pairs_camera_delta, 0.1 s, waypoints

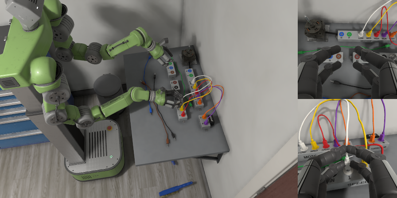R 177 3 1403, 98 12 17, 0 83 -55, 0, tips 18 -6 144, 18 4 143, -18 11 146, -18 -11 146. L 115 -226 1422, 66 35 66, 13 81 -57, 25, tips 18 20 146, 18 -20 147, -18 -20 146, -18 20 147. Base. Camera 1246, -6 -56 -82

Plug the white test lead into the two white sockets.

R: position x=-2 y=+11 z=+14 rotation rx=-0.4 ry=-0.7 rz=+0.2 thumb thumb_x=+0 thumb_y=+17 thumb_z=-9 index index_x=+0 index_y=-23 index_z=-14 middle middle_x=+0 middle_y=-32 middle_z=-19 ring ring_x=+0 ring_y=+33 ring_z=-20 | L: position x=+0 y=+0 z=+0 rotation rx=+0.1 ry=+0.2 rz=+0.0 grip=-1 thumb thumb_x=+0 thumb_y=+0 thumb_z=+0 index index_x=+0 index_y=+0 index_z=+0 middle middle_x=+0 middle_y=+0 middle_z=+0 ring ring_x=+0 ring_y=+0 ring_z=+0 | base forward=+0 left=+0 turn_left=+0.0
